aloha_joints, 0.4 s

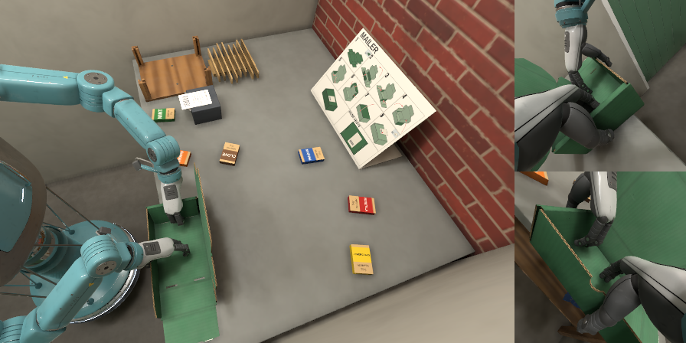R joints 35 17 -30 108 16 -88 15, 522 -134 800, -4 -9 -100, 94 32 -6, 88, tips 16 -3 124, 21 100 125, 4 101 125. L joints 78 17 -80 70 89 -57 -36, 550 6 805, -1 5 -100, -14 99 5, 31, tips 16 -26 124, 21 -72 125, 4 -72 125. Torso joints 245. Base. Camera 730 -331 1617, 10 49 -87, 99 -11 5
[1.362, 0.303, -1.393, 1.228, 1.546, -0.994, -0.637, 0.32, 0.016, -0.026, 0.124, 0.021, -0.072, 0.125, 0.004, -0.072, 0.125, 0.612, 0.295, -0.530, 1.889, 0.282, -1.543, 0.265, 0.92, 0.016, -0.003, 0.124, 0.021, 0.100, 0.125, 0.004, 0.101, 0.125, 0.245, 0.000, 0.000, 0.000]

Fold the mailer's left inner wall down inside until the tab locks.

[1.363, 0.300, -1.392, 1.218, 1.549, -0.996, -0.643, 0.12, 0.016, -0.033, 0.123, 0.021, -0.066, 0.124, 0.004, -0.069, 0.125, 0.622, 0.288, -0.532, 1.850, 0.299, -1.555, 0.256, 0.92, 0.016, -0.003, 0.125, 0.021, 0.100, 0.125, 0.005, 0.102, 0.126, 0.244, 0.000, 0.000, 0.000]
